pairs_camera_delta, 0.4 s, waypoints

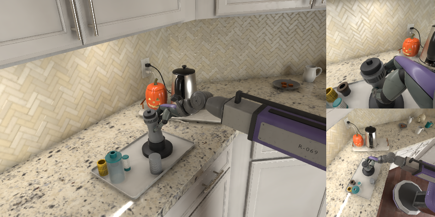R -39 67 976, -64 76 14, -34 -44 83, 38, tips 15 19 122, 22 71 123, 4 73 123, -12 70 119, -28 68 108. Camera 1535, -6 -89 -45

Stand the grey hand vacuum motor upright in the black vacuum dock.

position x=+7 y=-5 z=+5 rotation rx=-4.2 ry=-2.3 rz=+5.1 grip=-15 thumb thumb_x=+2 thumb_y=+27 thumb_z=-8 index index_x=-1 index_y=-18 index_z=-4 middle middle_x=+0 middle_y=-7 middle_z=-2 ring ring_x=+0 ring_y=-5 ring_z=-1 little little_x=+0 little_y=+0 little_z=+0
